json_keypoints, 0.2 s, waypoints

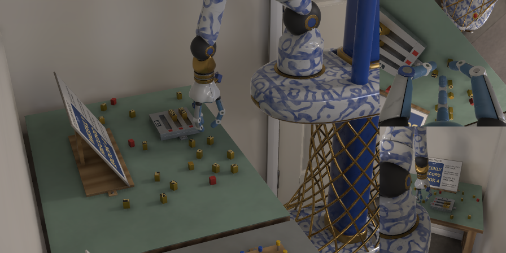R 391 36 63, 1 -2 -100, -22 98 -2, 30, tips 0 -23 147, 20 12 146, -20 11 147. Base. Camera 915 1582 990, -25 -83 -50, -95 32 -5
{"arm": {"points": [390.6, 37.6, 182.6, 396.7, 11.2, 63.1, 385.9, 60.3, 62.3], "thumb": [0.0, -22.9, 146.5], "index": [19.8, 11.6, 146.4], "middle": [-20.5, 11.4, 146.9]}, "base": [0.0, 0.0, 0.000]}

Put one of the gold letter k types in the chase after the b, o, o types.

{"arm": {"points": [385.7, 46.3, 171.4, 398.2, 23.0, 51.6, 375.6, 68.5, 51.2], "thumb": [0.0, -22.6, 146.5], "index": [19.9, 11.6, 146.4], "middle": [-20.4, 11.4, 147.0]}}
